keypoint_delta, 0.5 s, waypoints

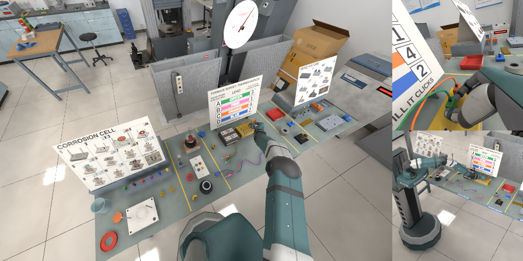R 421 786 608, -32 63 71, 91 -1 42, 8, tips 17 30 124, 16 62 125, 7 45 62. Base. Head 65 55. Camera 849, 0 82 57, 100 0 0

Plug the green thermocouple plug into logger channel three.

R499498501507501501492501494t499507498i501492498m500500500 B500500500
